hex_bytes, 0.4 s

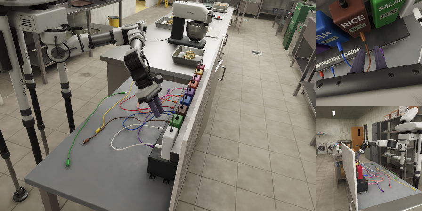R 50 527 758, 50 83 -25, -47 2 -88, 23. Base. Camera 717, 5 55 84, 100 -9 0

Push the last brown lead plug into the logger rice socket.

5CC9026D35F97D9B02C96800800800
